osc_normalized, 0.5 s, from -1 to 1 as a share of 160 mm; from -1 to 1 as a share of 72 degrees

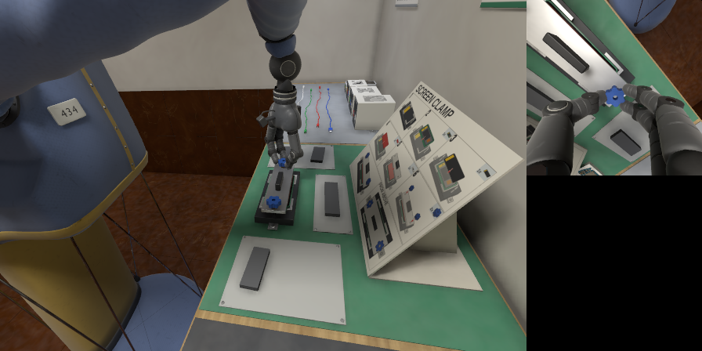R 600 137 69, -3 5 -100, -58 81 6, 22, tips 0 -23 176, 15 23 178, -15 21 177. Camera 625 -549 445, -11 84 -53, 99 9 -6

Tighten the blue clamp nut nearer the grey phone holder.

[-0.013, -0.007, -0.001, 0.004, 0.001, -0.574, 0.90, 0.000, 0.000, 0.000, 0.000, -0.007, -0.004, 0.000, 0.012, 0.008]
